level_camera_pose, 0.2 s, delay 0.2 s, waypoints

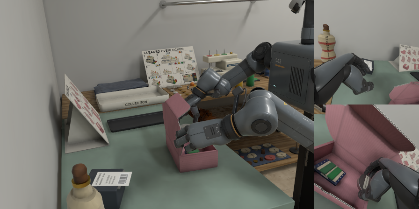R 97 484 1078, -1 100 0, -98 -1 -19, 47, tips 17 14 123, 26 77 124, 6 77 125, -14 43 56. L 71 364 717, -29 64 71, 94 5 34, 30, tips 17 -24 124, 26 -70 125, 6 -70 125, -13 -40 66. Base. Camera 581, -2 33 94, 100 5 0
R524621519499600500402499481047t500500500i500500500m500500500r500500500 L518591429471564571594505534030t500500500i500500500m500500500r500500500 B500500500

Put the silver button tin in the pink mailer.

R526637512498600500402498481032t501513498i499493499m500494498 Lt500501500r500499499 B499500500
